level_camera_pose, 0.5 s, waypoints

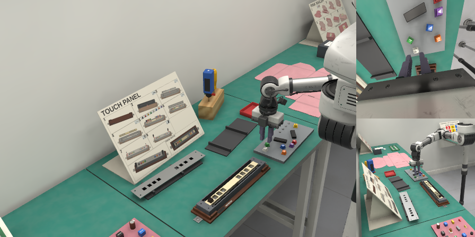R 291 846 1221, 0 100 0, 78 0 -63, 21. Base. Camera 919, -3 52 86, 100 6 0
R573712555500600500578500437021 B500500500

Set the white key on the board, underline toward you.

R573722555500600500577500436021
